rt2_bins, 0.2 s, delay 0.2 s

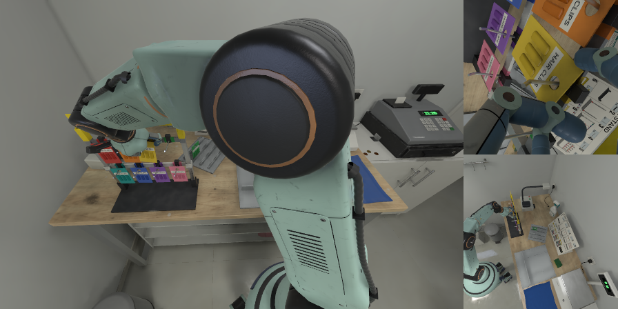R 548 202 291, 53 -12 -84, 70 -50 51, 59, tips 0 29 103, 36 21 147, -36 21 146. Base. Camera 40 167 678, 60 -37 -71, -52 -85 0

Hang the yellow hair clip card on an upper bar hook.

0 128 128 128 128 128 128 138 128 128 128 129 128 128 128 128 128 128 128 128
